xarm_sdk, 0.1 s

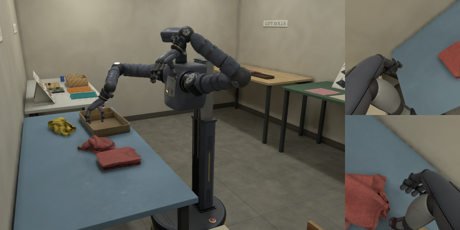R 558 -145 151, 0 0 -100, 100 -1 0, 60, tips 15 9 125, 21 84 125, 4 85 125, -12 85 122, -28 87 109. L 320 372 472, 0 0 -100, -100 0 0, 96, tips 15 12 123, 21 -106 124, 4 -106 125, -13 -107 122, -28 -104 102. Base. Camera 860 1637 724, -40 -87 -30, -91 42 -1
right.set_servo_cartesian([557.9, -144.7, 151.4, -179.7, -0.1, 89.2])
right.set_gripper_position(532)
right.move_thumb(15.1, 9.4, 124.8)
right.move_index(21.0, 84.3, 124.8)
right.move_middle(4.2, 84.8, 125.3)
right.move_ring(-12.2, 84.8, 121.6)
right.move_little(-27.7, 87.1, 109.2)
left.set_servo_cartesian([320.4, 371.6, 472.3, 180.0, 0.0, -90.0])
left.set_gripper_position(850)
left.move_thumb(15.0, 12.0, 123.1)
left.move_index(21.1, -105.7, 124.2)
left.move_middle(4.0, -106.2, 125.3)
left.move_ring(-12.6, -106.9, 121.5)
left.move_little(-28.1, -104.4, 102.2)
base.move(0.0, 0.0, 0.0)

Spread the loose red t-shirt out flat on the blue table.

right.set_servo_cartesian([557.9, -144.1, 152.1, -179.8, 0.0, 89.1])
right.move_thumb(15.0, 9.2, 124.8)
right.move_index(21.0, 84.4, 124.8)
right.move_middle(4.1, 84.6, 125.3)
right.move_ring(-12.3, 84.5, 121.6)
right.move_little(-27.7, 87.7, 109.5)
left.set_servo_cartesian([319.9, 372.4, 472.1, 180.0, 0.0, -90.0])
